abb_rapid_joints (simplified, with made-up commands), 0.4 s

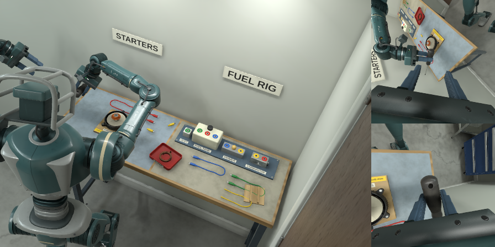R joints 101 19 -92 83 -61 70 68, 475 48 174, -9 48 -87, 15 87 47, 33. L joints 97 66 -62 103 129 -85 -122, 416 206 323, 12 -70 -70, -12 69 -71, 55. Torso joints 383. Base. Camera -752 -524 1387, 68 3 -73, 14 -99 9
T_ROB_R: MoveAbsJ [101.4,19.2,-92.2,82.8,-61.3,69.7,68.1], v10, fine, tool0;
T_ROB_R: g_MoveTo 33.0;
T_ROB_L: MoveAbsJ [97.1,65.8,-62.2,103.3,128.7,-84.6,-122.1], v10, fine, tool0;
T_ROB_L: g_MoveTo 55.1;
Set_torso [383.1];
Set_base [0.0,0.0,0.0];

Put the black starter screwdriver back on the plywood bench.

T_ROB_R: MoveAbsJ [97.9,14.7,-90.0,76.5,-70.2,77.3,16.3], v100, fine, tool0;
T_ROB_R: g_MoveTo 0.3;
